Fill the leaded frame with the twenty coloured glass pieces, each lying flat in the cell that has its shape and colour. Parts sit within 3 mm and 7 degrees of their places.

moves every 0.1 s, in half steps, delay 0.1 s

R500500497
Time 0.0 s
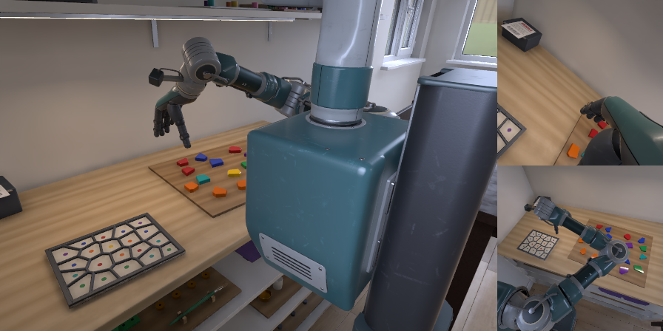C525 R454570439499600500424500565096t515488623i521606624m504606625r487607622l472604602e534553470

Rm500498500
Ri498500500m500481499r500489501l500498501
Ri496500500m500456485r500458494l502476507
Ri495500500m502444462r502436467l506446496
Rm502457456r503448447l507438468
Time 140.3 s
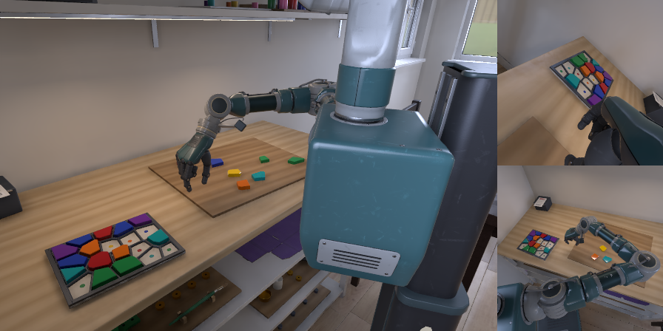C525 R468607450499600499438499422026t515519624i515575625m506544574r490540566l479539559e560554488

R560500587500520500500
R562500588500520500500
R562500588501520498500
R560498587501520498500e560482478
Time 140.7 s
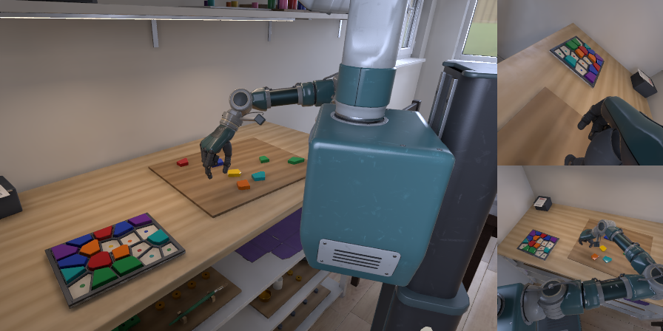C525 R481607469499600499427498432026t515519624i515575625m506544574r490540566l479539559e577547485

R562498585500522500500e549488479
R563498587500522500500e544488479
R563500587500520500500e537488481
R560500587501520498500e528494485
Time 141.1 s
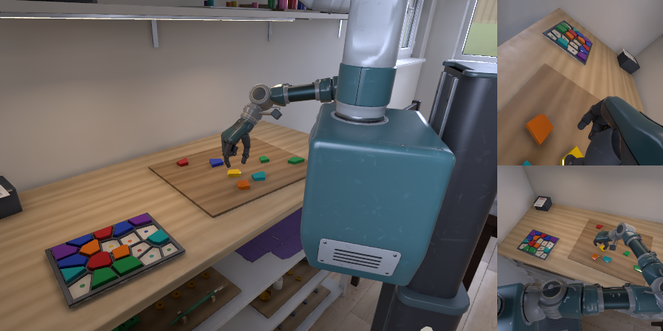C525 R494606488499600499417498444026t515519624i515575625m506544574r490540566l479539559e588543480

R560500587501520498500
R560504587500520500500
R560508584500520500500
R554512576501518498500
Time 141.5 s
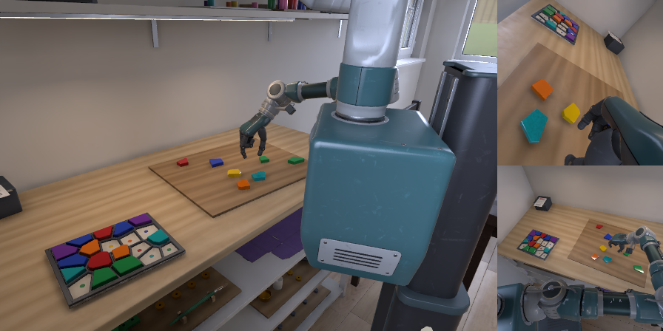C525 R506607507498600499410498457026t515519624i515575625m506544574r490540566l479539559e594542477

R544516563501516498500
R531516544502512501500
R519514527503508500500
R509508511501504498500
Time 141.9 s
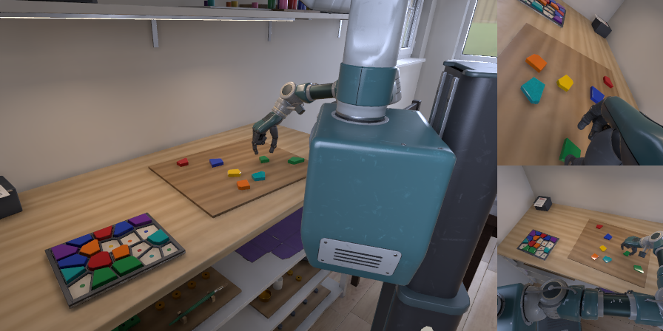C525 R516610521498600499405498468026t515519624i515575625m506544574r490540566l479539559e594543476

hold
hold
hold
hold
hold
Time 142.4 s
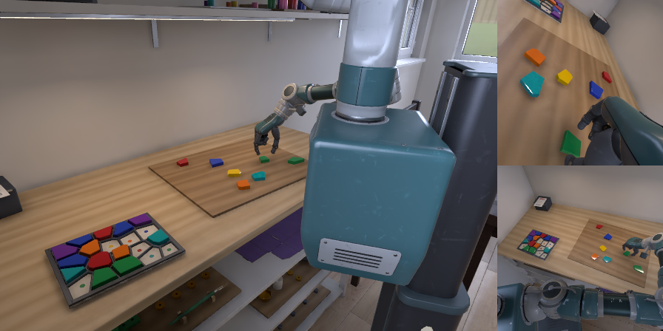C525 R517612523498600499405498469026t515519624i515575625m506544574r490540566l479539559e594543477

hold
R498498496
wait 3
R495514503499500502500
R489528509499500504500t500503500i500498500
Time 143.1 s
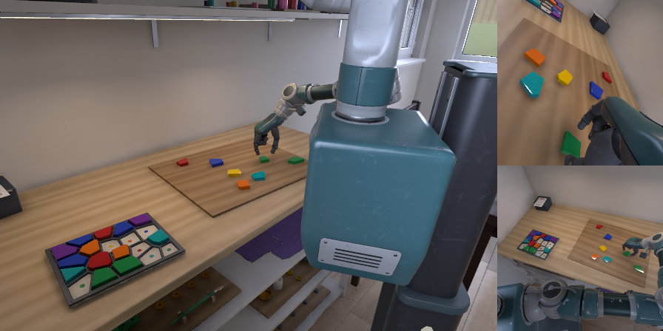C525 R517611523499600499405498469026t515519624i515575625m506544574r490540566l479539559e594543477

R491532508t500505500i500496500
R497526503t500505500i500496500
R500514497t500504500i500496500
R501506496t500504500i500496500
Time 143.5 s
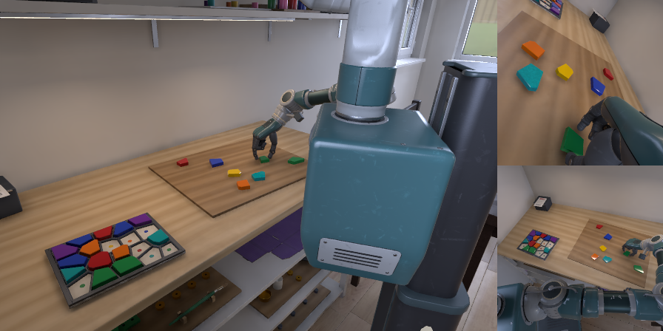C525 R515618525497600499405496469020t515523624i515572625m506544574r490540566l479539559e591545478

Ri500496500
Rt500504500i500496500
Rt500504500i500496500
Rt500501500i500499500
R500494497t500505499i500495499m500500499r500500499l500500499
